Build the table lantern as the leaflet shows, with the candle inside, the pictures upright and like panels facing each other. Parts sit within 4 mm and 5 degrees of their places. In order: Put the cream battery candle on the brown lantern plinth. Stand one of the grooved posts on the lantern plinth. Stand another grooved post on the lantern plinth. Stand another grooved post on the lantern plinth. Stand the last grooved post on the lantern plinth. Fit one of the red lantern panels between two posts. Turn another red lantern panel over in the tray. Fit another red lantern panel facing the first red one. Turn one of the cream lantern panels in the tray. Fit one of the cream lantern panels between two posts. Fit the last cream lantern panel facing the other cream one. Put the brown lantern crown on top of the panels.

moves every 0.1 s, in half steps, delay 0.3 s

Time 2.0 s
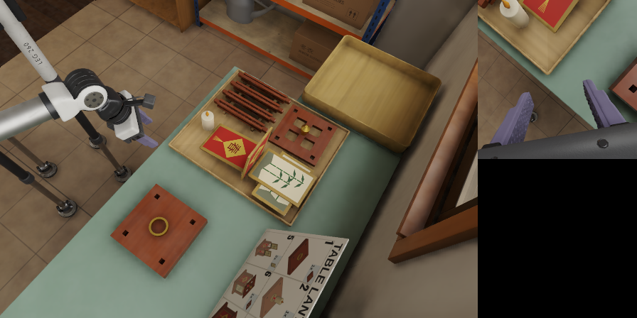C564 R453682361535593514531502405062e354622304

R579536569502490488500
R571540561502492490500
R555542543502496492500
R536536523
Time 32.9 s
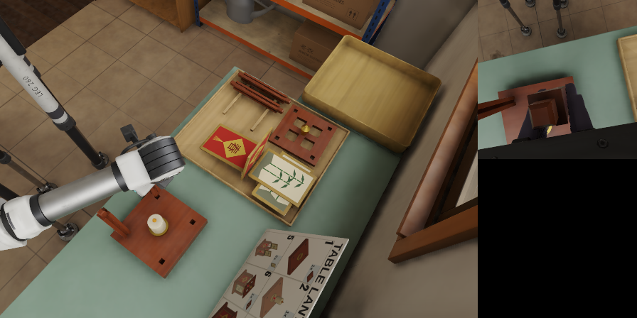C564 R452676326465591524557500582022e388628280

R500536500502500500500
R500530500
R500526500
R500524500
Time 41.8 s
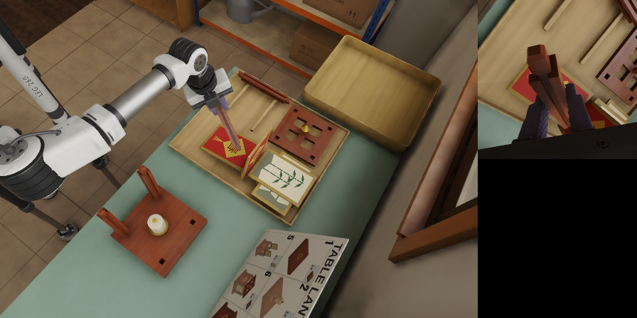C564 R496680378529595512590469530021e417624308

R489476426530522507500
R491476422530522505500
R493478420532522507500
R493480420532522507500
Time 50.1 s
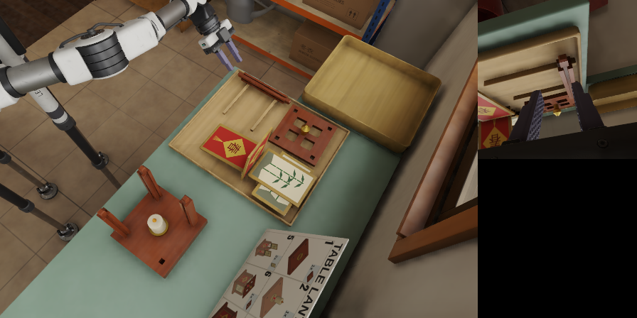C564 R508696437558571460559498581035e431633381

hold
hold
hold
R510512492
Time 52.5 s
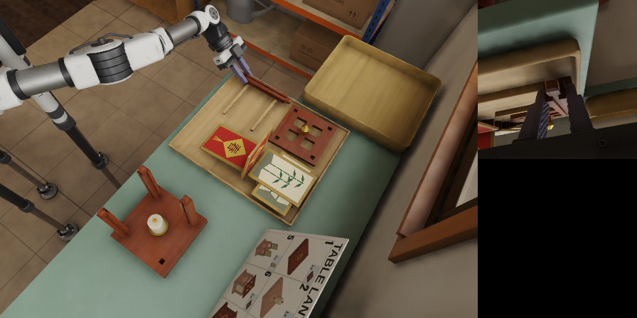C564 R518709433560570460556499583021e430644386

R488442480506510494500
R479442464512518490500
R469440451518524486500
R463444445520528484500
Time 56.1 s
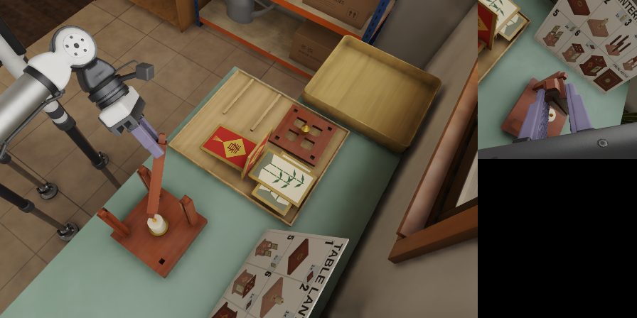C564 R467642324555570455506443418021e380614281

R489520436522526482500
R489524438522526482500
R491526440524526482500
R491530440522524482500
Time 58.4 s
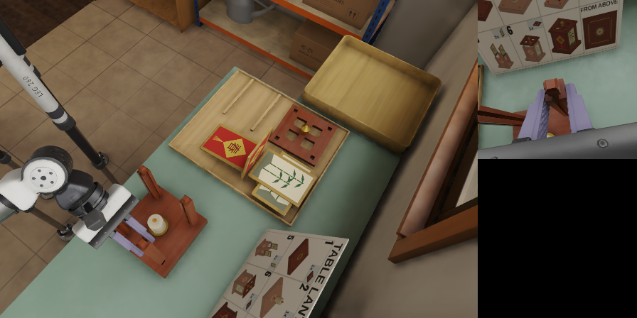C564 R461664282558570459443499418021e349648267

R502522500500500500500
R502520500
R500514500
R500506500
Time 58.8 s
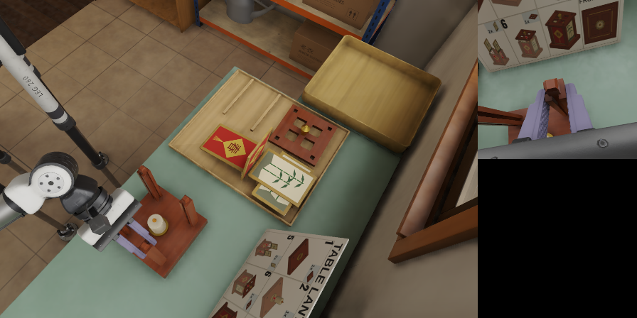C564 R461670282558571459442499418021e349651267

hold
hold
R502504500502500500512
hold
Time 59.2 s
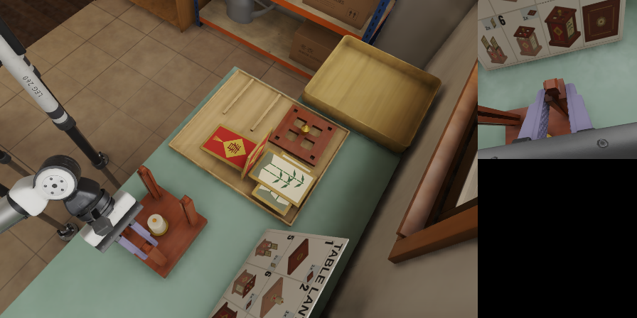C564 R461672282558570459443499418021e348653267

hold
R502504500500500500500
R500502500
hold
hold
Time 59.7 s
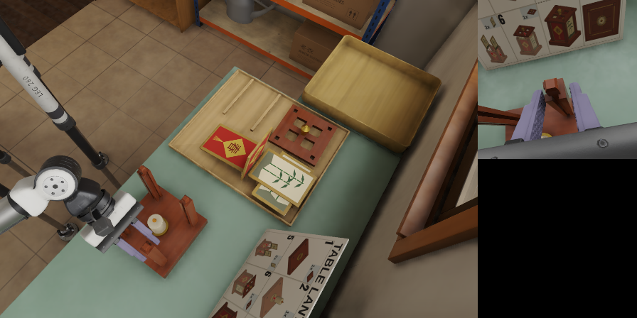C564 R461673282558571459443499418033e348653267

hold
R484480512
R468460521
R462452527
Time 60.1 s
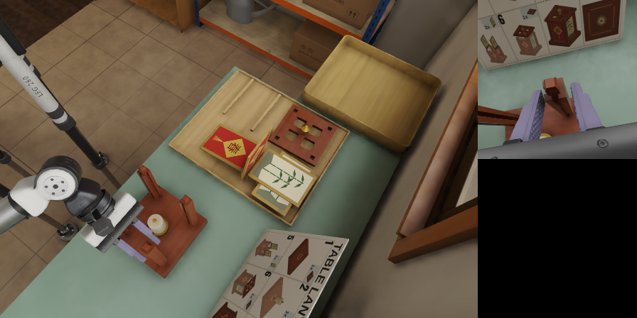C564 R461673282558570459443499418033e348653267

R470456527500498500500
R487460532496494498500
R507464542492488494497
R531464557488480490500
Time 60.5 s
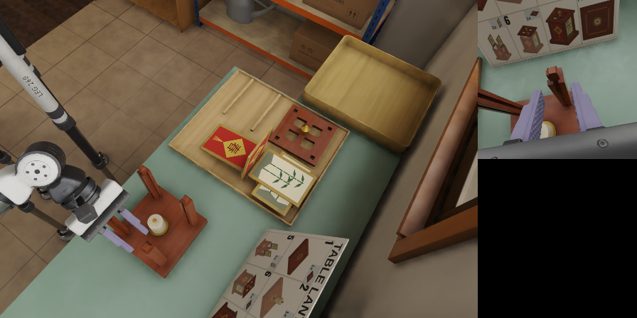C564 R455665287558570459443499418033e346650266

R549466565486472488500
R561470569484468486500
R565476569484468484495
R565482567484466486500
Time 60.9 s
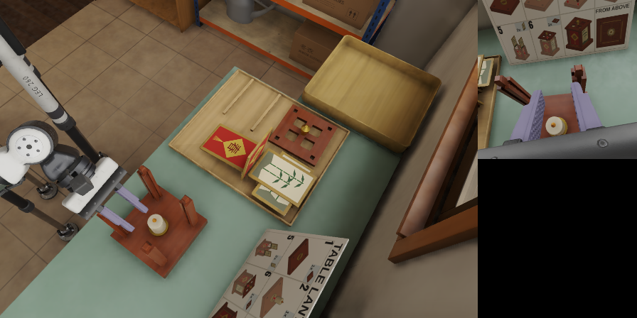C564 R458657296566565462452497412030e349646267

R563488561486466490500
R561498555488464492500
R561506551490462492500
R557514545490462496500
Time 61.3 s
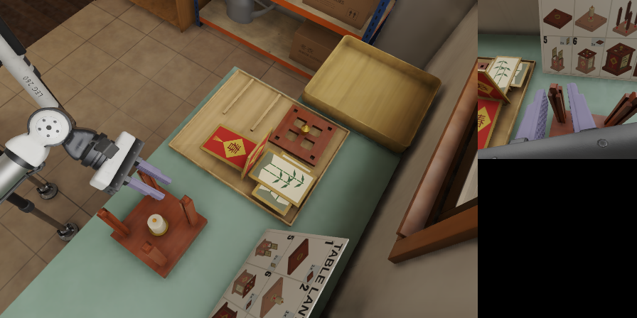C564 R472653311579554472474490404025e359644268

R555518541492462500500
R553522537494462504500
R551524533496462508500
R548526529496464510500
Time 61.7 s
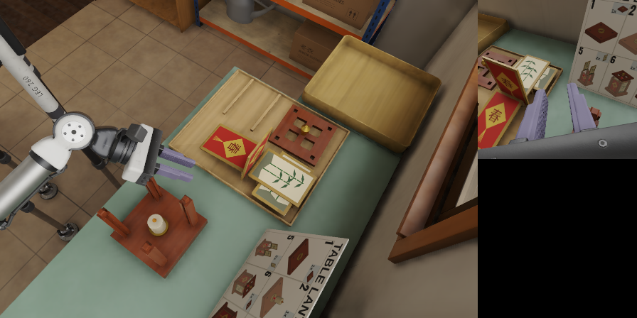C564 R484654321586550490499482402025e366647269

R544528527496464514500
R542528523496466518500
R540526523498466520500
R540524523498468522500
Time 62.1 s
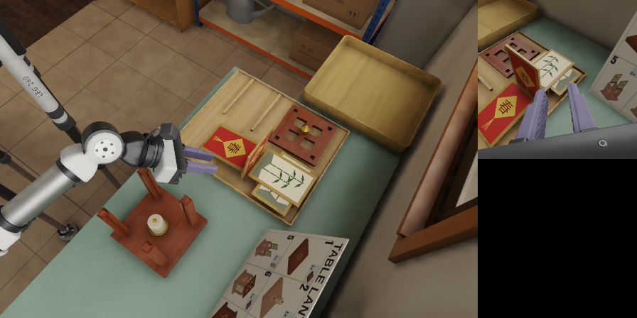C564 R495659328583555511526480406025e372647271

R540518523498468522500
R538512523498470524500
R536508525498472526500
R536506527498472526500
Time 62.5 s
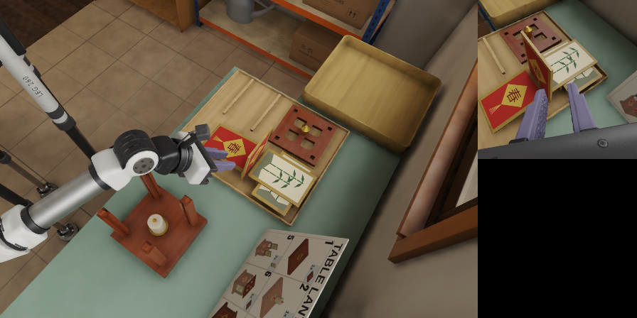C564 R503665333568567528551484415025e382644275

R538504527498472526500
R538504527498474526500
R536506529496476524500
R530512529498480520500
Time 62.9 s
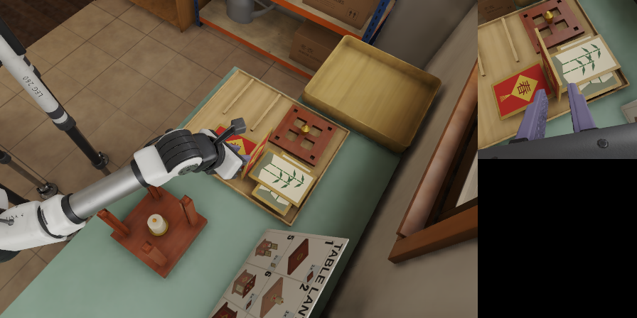C564 R511666338548579540569494428025e398642284

R524520524498484516500
R518526520
R512524516498498504500
R506516508500500500500
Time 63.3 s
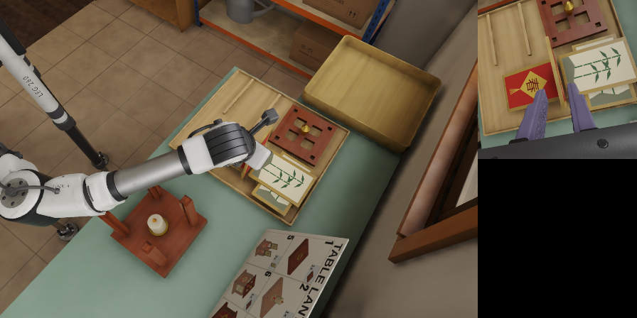C564 R518668344527585545580506441025e414639299

hold
hold
hold
R504514508
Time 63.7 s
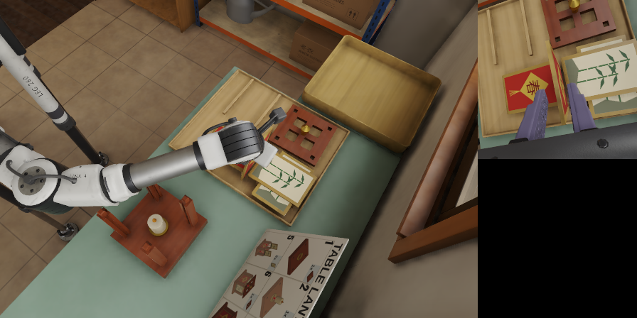C564 R520672347524586545582507443025e419640305

R508528518498500502500
R510538522
R510534520
R506528516
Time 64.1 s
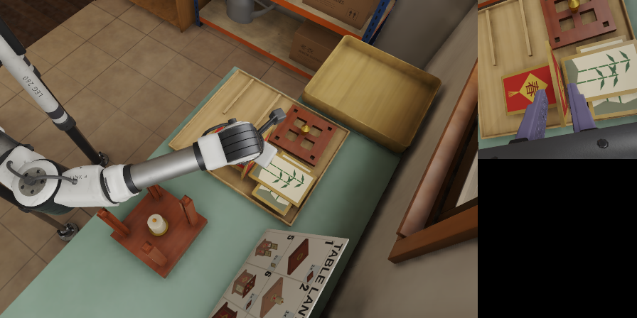C564 R520673348524586545582507443025e419641305

R504520510
R502510504
hold
hold
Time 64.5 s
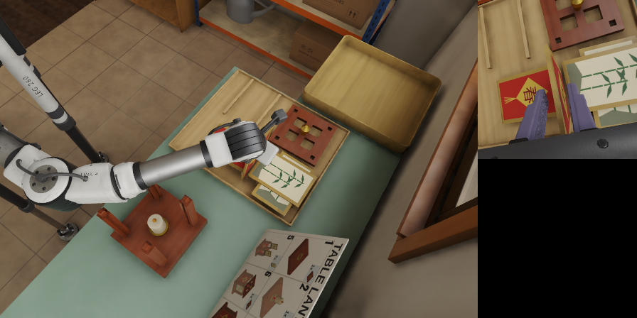C564 R522680352523587544582508443025e421644308

R500500500500500500475
hold
hold
hold
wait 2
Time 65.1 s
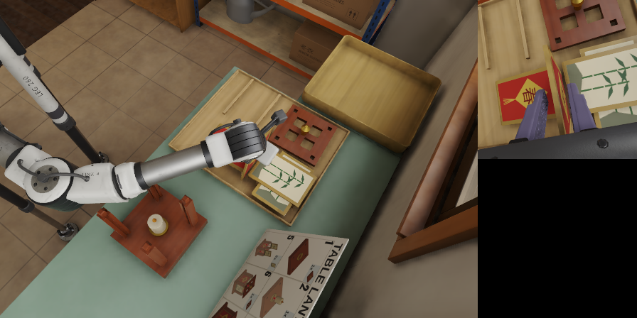C564 R522681352523587544582507443025e421644308

hold
hold
R500474500
R500450498
R494436490
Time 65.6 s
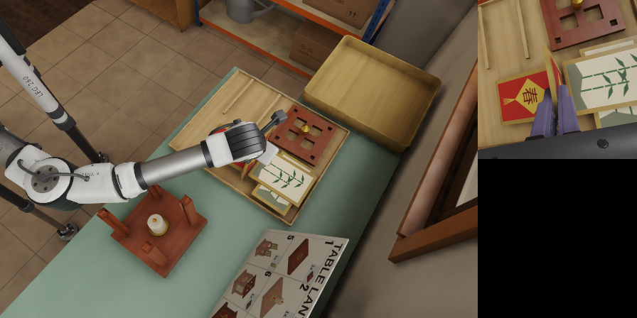C564 R522681352523587544582507443004e421644308

R486438476500500498500
R473438454498500496500
R459438433
R451438421498500496500
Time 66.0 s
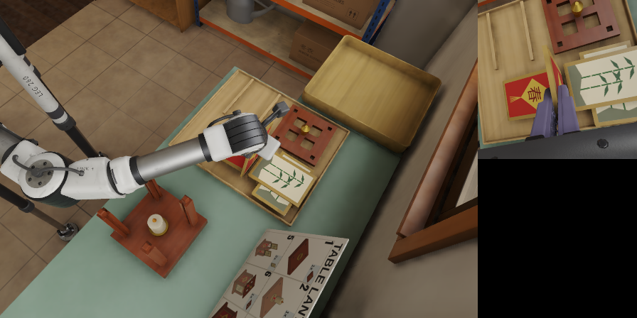C564 R521671351523587544582507443004e421640308

R449440417496500496500
R449440419496500496500
R451438421496500496500
R451436421496500496500
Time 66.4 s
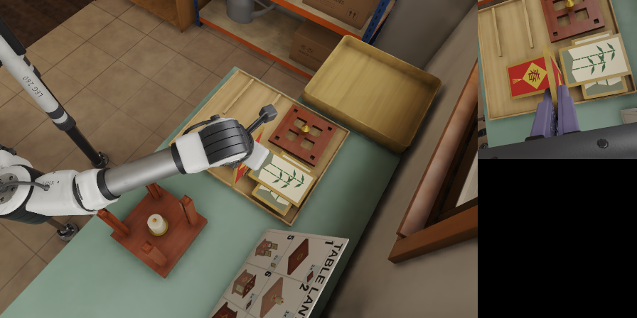C564 R513658337526587542582503442004e413634299

R451434421496498496500
R449434423
R447436425498500496500
R441436431
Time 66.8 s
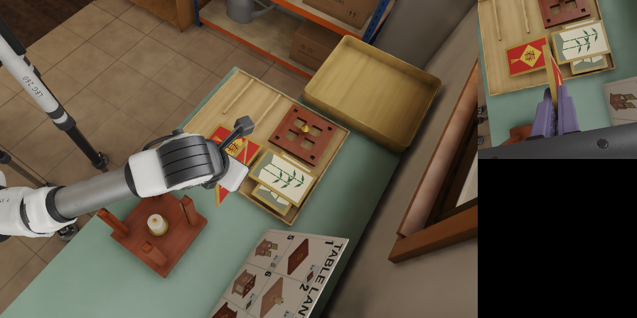C564 R502645320529587540582499442004e402629290

R431438441
R421440453500500502500
R417448465502500504500
R424460473
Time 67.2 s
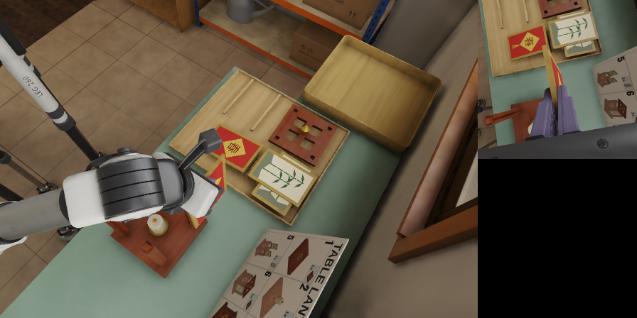C564 R491631305531587539582496442004e393623284

R440476481502498504500
R462498489
R482512496
R494514498
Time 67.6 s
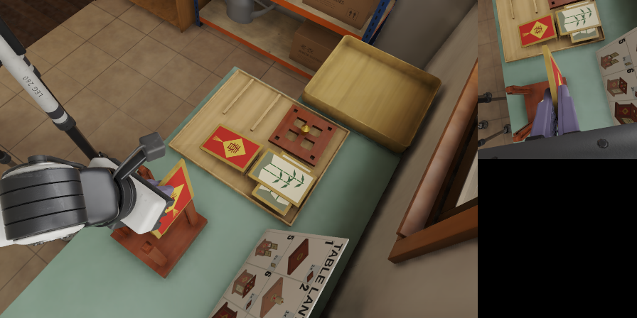C564 R474622298530587539582498442004e381619279

hold
hold
hold
R498516500502502500500
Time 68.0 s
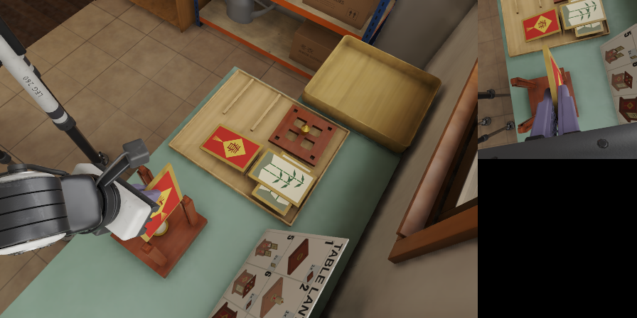C564 R471623297528587540582499443004e376620277

R498532502
R498536500
R500528500
R500516500
hold
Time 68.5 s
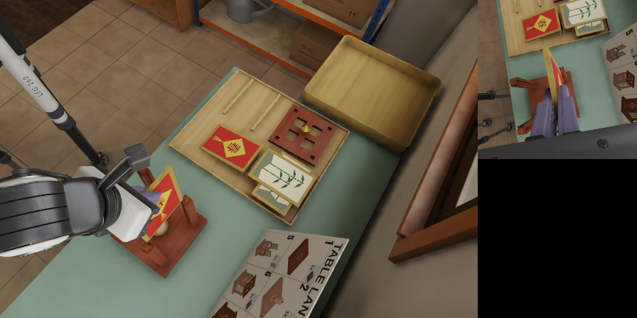C564 R470626297529587540582500442004e375622275

hold
hold
R500510500
R498522500
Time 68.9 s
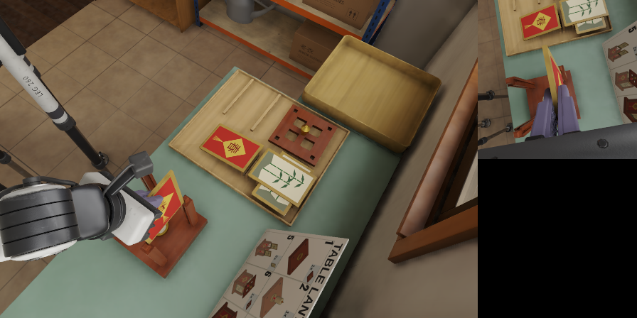C564 R470630297529587540582500442004e374624274

R498528500
R500532500
R500550500
R500568500
R500580500
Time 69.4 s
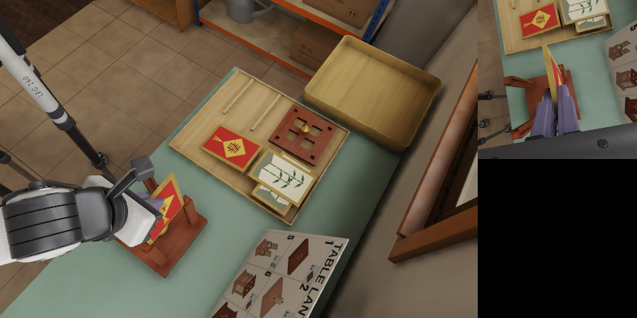C564 R470634297529587540582500442004e373626273

R500584500
R498584500
R498582500
R500574500
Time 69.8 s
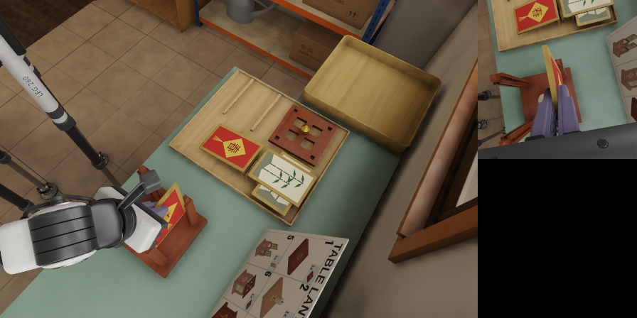C564 R470647297529587540582500442004e371634271

R500566500500502502500
R500556502
R500546500
R498534500
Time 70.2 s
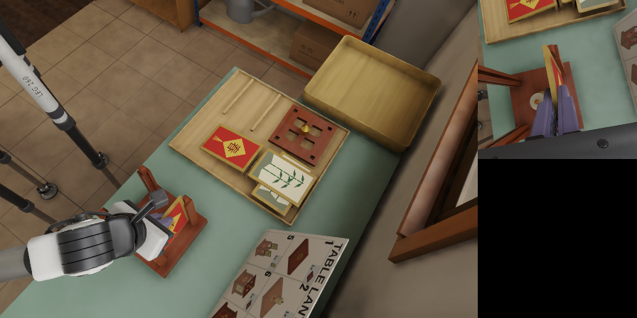C564 R470664296529587540582500442004e368644269

R498524500
R500512500
hold
hold
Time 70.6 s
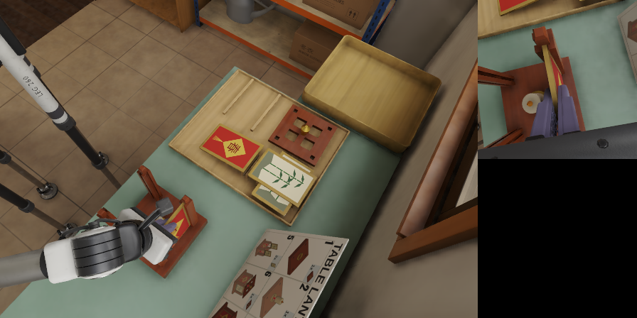C564 R470674296529587540581500442004e366649269

R500504500500500500500
R498500502500500500519
hold
R500500500
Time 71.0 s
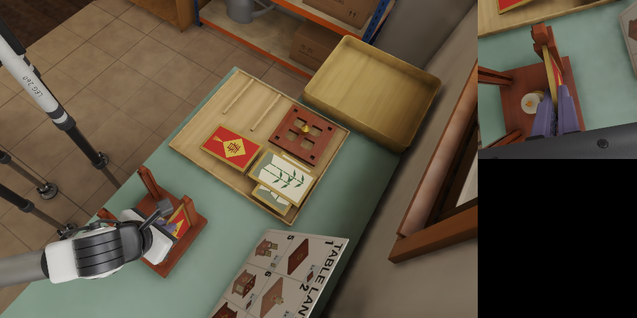C564 R470675296529587540581500442004e366649269

hold
hold
hold
hold
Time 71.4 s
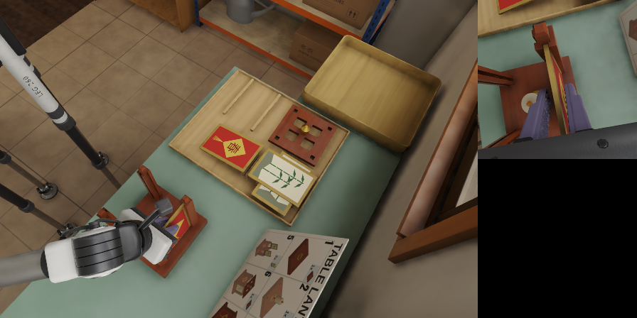C564 R470675297529587540581500442023e366649269

R492478490
R486456480
R480436474
R480428476
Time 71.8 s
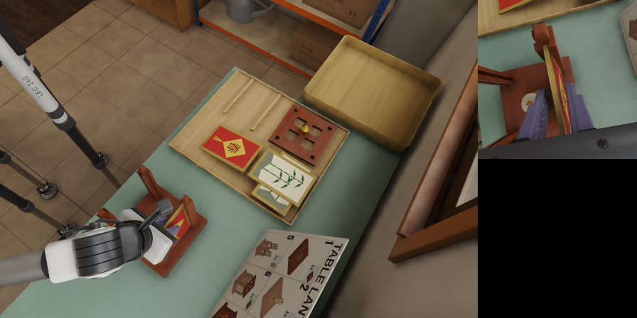C564 R470675297529587540581500442023e366649269

R488428482
R494438492
R498454498
R500470500
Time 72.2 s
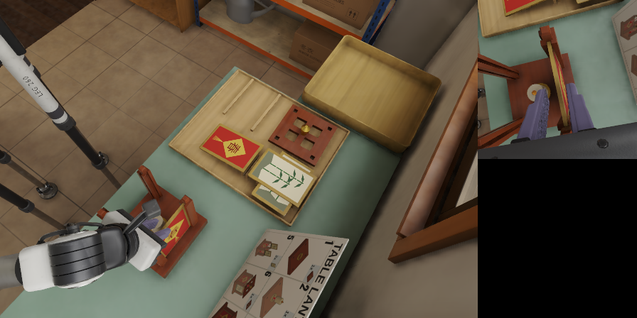C564 R467663292529587540581500442023e364643269

hold
R500496500
hold
hold
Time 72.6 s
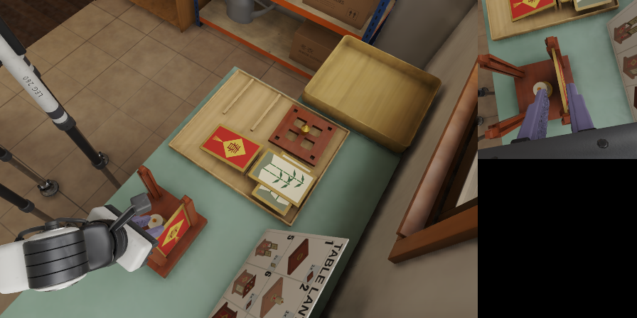C564 R466653291529587540581500442023e365637269

B499501500
B498505500
B497510500
B496515500
B494520500
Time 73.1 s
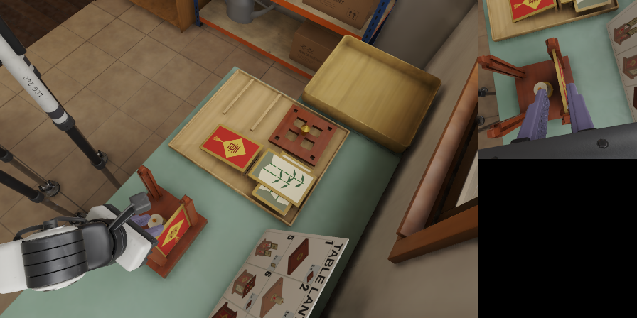C564 R466652291529587540581500442023e365637269

B493525500
B491530500
B490534500
B489537500
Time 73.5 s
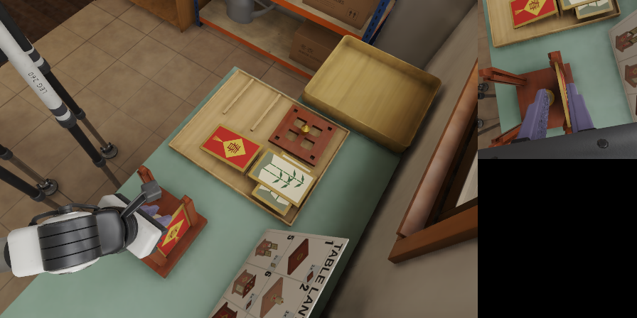C564 R470652297529587540581500442023e369637274

B489539500
B488541500
B488543500
B487545500
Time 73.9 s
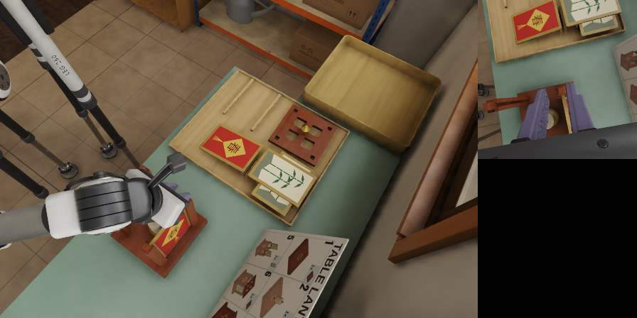C564 R479652309529587540581500442023e377637286

B487545500
B487544500
B488543500
B488542500
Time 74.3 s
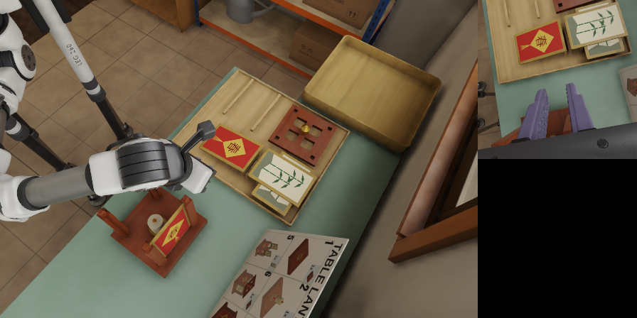C564 R490652325529587540581500442023e388637301

B489539501
B489536501
B490533500
B492529499
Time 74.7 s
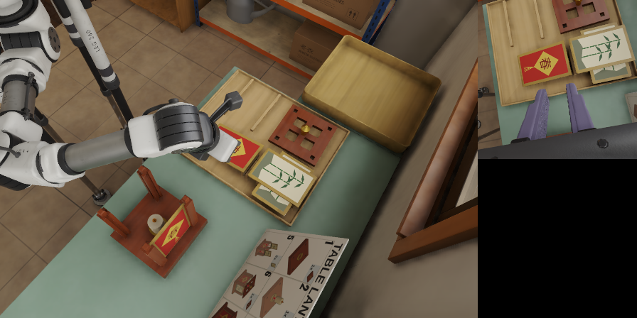C564 R501652340529587540581500442023e399637316

B493525500
B494520500
B495515500
B497510500
